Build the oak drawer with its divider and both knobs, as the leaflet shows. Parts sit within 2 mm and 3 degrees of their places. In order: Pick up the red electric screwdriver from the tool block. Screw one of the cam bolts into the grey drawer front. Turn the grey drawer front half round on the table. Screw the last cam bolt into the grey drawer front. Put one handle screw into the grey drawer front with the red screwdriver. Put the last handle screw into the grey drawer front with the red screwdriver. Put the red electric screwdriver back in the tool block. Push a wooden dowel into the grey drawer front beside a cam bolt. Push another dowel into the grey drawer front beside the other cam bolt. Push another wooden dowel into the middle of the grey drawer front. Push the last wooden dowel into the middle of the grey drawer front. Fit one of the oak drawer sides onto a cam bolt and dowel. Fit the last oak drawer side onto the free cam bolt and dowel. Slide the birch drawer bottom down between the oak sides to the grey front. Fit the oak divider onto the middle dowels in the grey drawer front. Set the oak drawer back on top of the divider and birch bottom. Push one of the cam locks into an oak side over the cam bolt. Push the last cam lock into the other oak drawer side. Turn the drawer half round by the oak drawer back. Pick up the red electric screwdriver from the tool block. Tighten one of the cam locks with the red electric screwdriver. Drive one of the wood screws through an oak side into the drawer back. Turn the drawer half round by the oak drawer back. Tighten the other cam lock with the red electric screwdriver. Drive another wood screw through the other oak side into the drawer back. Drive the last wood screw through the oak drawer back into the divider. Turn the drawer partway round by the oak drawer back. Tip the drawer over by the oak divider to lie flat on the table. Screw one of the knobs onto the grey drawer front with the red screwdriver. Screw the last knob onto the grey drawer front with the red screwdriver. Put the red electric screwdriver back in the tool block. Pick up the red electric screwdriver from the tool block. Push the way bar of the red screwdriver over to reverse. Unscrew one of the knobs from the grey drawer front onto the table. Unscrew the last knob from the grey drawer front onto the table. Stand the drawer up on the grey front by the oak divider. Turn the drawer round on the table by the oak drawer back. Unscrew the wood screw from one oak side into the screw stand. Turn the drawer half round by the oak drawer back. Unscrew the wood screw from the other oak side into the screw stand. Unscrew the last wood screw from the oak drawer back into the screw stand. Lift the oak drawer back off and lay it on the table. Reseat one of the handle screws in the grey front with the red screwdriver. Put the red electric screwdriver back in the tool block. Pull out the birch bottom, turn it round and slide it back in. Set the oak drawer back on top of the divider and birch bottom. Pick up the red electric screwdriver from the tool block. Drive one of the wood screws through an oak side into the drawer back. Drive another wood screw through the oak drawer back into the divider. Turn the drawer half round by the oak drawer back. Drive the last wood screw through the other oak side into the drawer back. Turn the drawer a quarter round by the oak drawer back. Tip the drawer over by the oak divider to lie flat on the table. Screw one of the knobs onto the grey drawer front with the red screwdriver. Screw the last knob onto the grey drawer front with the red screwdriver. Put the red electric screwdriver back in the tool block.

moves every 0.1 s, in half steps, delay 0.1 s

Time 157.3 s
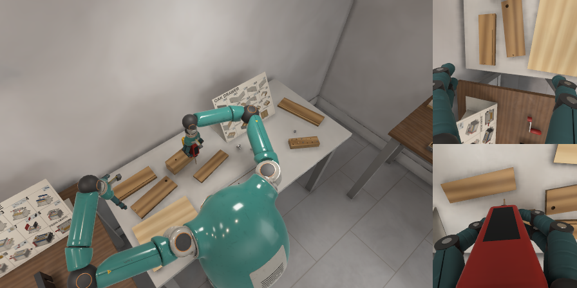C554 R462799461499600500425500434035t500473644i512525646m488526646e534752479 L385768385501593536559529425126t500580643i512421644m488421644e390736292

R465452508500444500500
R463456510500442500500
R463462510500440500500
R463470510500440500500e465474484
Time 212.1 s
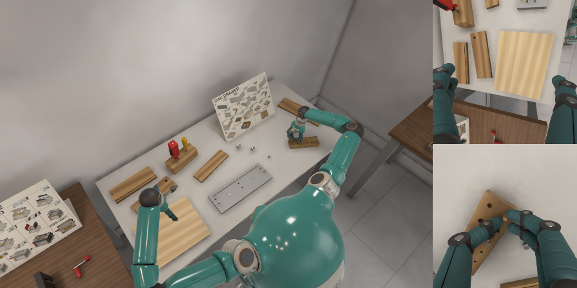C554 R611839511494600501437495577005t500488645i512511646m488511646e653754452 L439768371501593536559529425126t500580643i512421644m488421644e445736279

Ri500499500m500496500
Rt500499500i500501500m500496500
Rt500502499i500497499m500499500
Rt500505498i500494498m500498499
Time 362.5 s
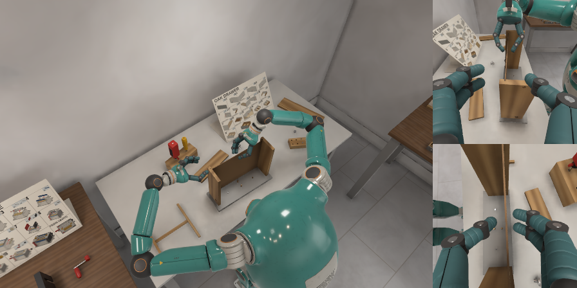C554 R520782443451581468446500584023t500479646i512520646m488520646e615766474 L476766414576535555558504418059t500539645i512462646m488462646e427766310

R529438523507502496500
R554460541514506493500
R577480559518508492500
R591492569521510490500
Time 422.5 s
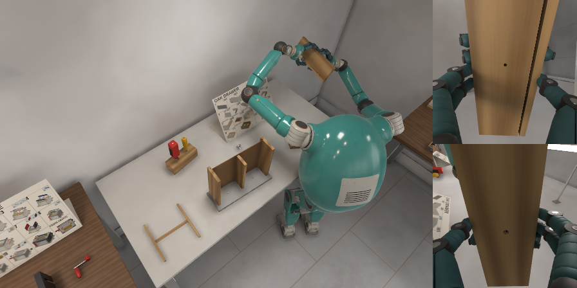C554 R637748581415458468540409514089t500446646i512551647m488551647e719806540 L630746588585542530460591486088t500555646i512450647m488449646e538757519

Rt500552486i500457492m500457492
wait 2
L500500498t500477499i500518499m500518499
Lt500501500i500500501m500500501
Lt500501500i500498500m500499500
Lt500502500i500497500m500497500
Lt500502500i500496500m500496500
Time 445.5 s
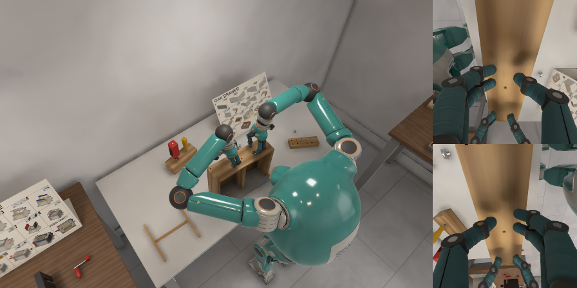C554 R538771443483598489554500416024t500479646i512521647m488520647e605731494 L512772426517598510446500584027t500523646i512478648m488478647e460744366

Lt500543500i500455499m500455499
Lt500537495i500462495m500464496
Lt500523494m500476495
hold
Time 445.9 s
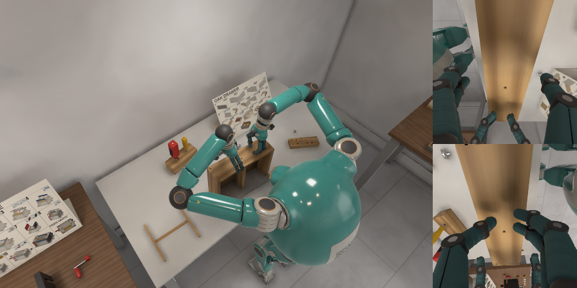C554 R538771443483598489554500416024t500479646i512521647m488520647e605731494 L512772426517598510446500584118t500568648i512432648m488433648e460744366

Lt500504499
hold
hold
R503496505500502500500
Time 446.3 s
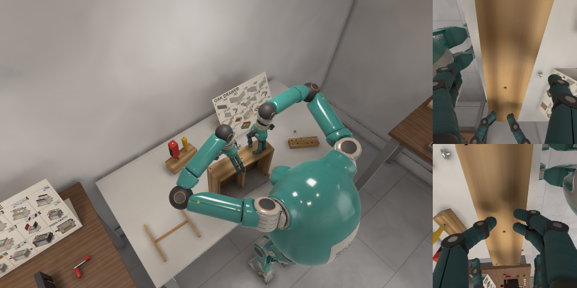C554 R538771443483598489554500416024t500479646i512521647m488520647e605731494 L512772426517598510446500584126t500575646i512426646m488426646e460744366

R508490510498504500500
R524484528498514501500
R543484551497526503500
R562488570497534505500
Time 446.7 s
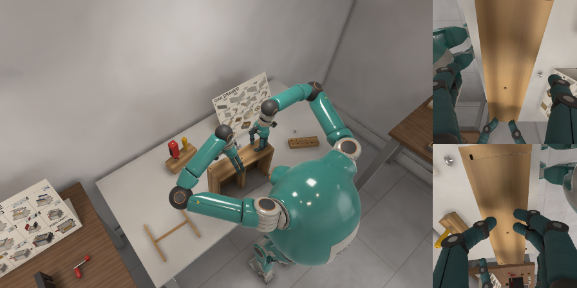C554 R540769446483598489549499413024t500479646i512521647m488520647e609730495 L511772426517598510446500584126t500575646i512426646m488426646e460744366

R573496583495540505500e620504522
R578500588495544505500e631504512
R578502588495544505500e631504502
R577502590495544505500e632502490
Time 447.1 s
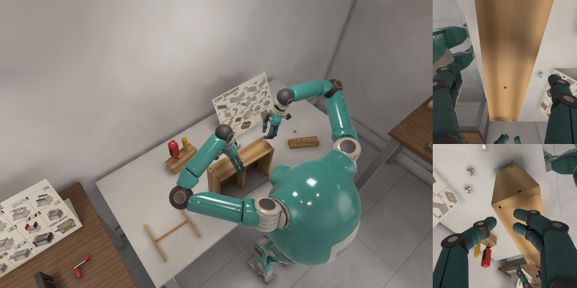C554 R555768463476597492523498403024t500479646i512521647m488520647e633731499 L512772426517598510446500584126t500575646i512426646m488426646e460744366

R579502592495546505500
R581498593495546505500 L500498500500500500500
R580502589495544505500
R576502588497544505500
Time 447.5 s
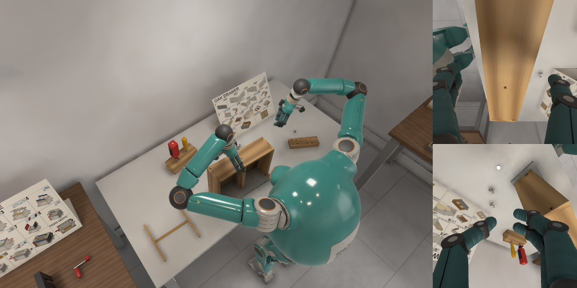C554 R574768485469595498485493401024t500479646i512521647m488520647e661731495 L512772426517598510446500584126t500575646i512426646m488426646e460744366

R576500590497544505500
R575500585495542505500
R573500583495540505500
R557502565497532503500
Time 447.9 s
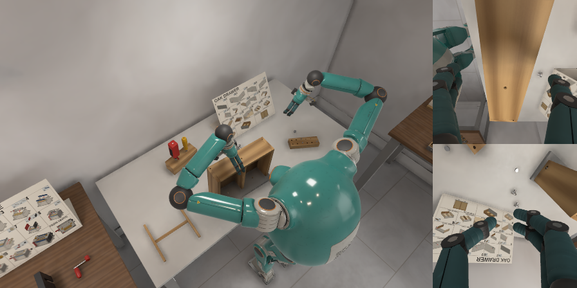C554 R588768502465594504458489410024t500479646i512521647m488520647e680730485 L512772426517598510446501584126t500575646i512426646m488426646e460744366

R537502544498522501500
R519500523500512500500
hold
R500500500
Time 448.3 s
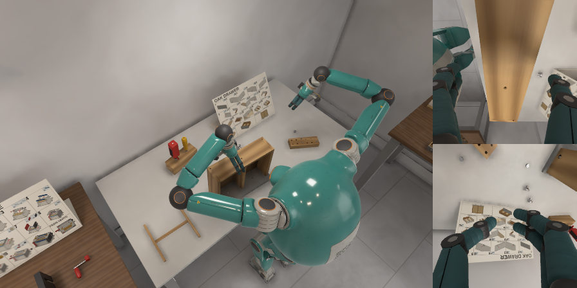C554 R598768512465593509443486419024t500479646i512521647m488520647e686728479 L512772426517598510446501584126t500575646i512426646m488426646e460744366

R500502500500500500500
hold
R500500500 B502498498
B506493492
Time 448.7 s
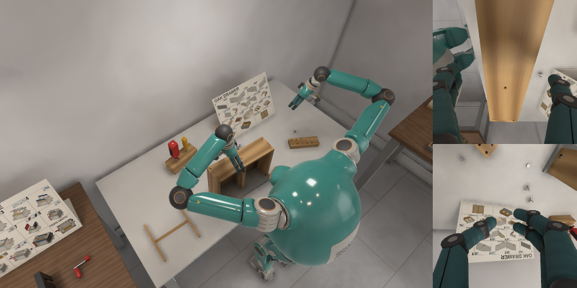C554 R598768512465593509443486419024t500479646i512521647m488520647e686728479 L512772426517598510446501584126t500575646i512426646m488426646e460744366

B512485483
B519478475
B524472470
B527468466
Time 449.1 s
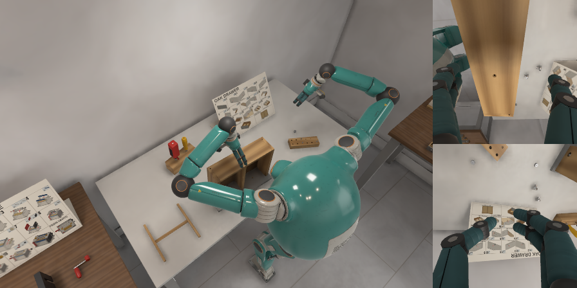C554 R607768520465593511439486422024t500479646i512521647m488520647e692728482 L517772439517598509451500587126t500575646i512426646m488426646e461744379

B528466463
B527466462
B526467464
B524471469
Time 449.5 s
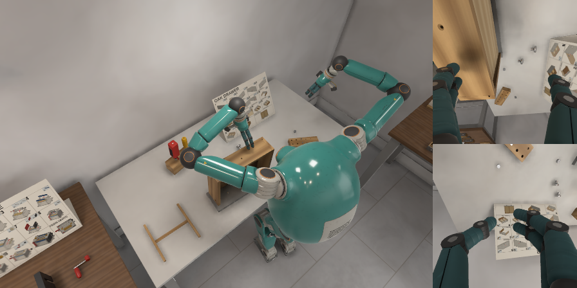C554 R628768537466593515430486430024t500479646i512521647m488520647e707728489 L529772466518598507461501592126t500575646i512426646m488426646e467744411

B520476474
B515483480
B508490488
hold
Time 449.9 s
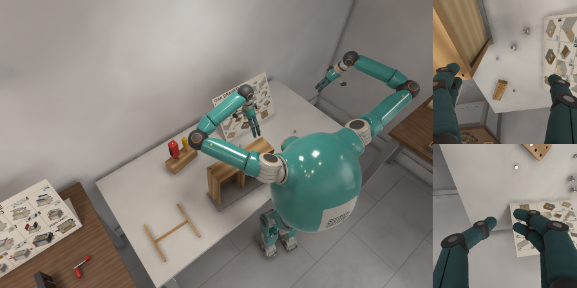C554 R642768546467593517426486435024t500479646i512521647m488520647e719728492 L539772483518598505467501594126t500575646i512426646m488426646e473744434

hold
hold
hold
hold
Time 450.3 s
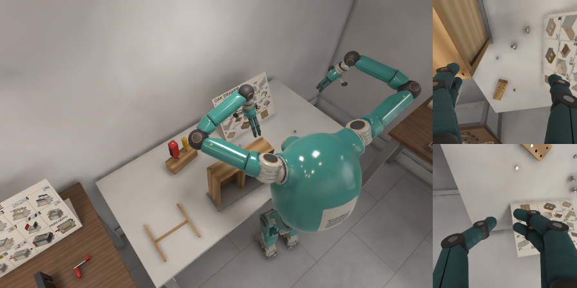C554 R643768545468593517425486435024t500479646i512521647m488520647e721728492 L539772482519598506467501595126t500575646i512426646m488426646e474744436

hold
hold
hold
hold
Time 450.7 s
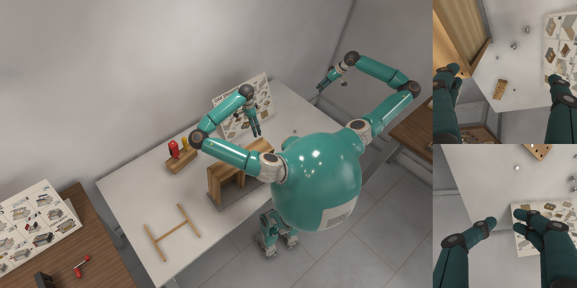C554 R643768545468593517425486435024t500479646i512521647m488520647e720728492 L539772482519598506467501595126t500575646i512426646m488426646e474744436

hold
Le499490496
Le497468485
Le497450477
Le498444473
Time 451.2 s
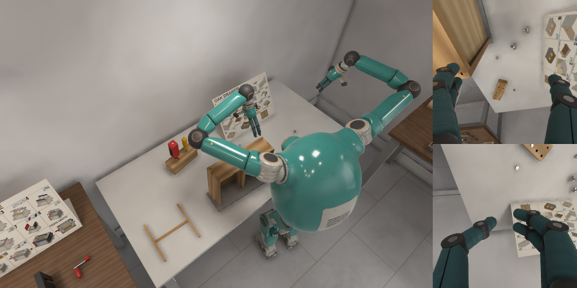C554 R643768545468593517425486435024t500479646i512521647m488520647e720728492 L539772483519598506467501595126t500575646i512426646m488426646e474741435

Le502446474
Le504450476
Le505450477
Le507452479
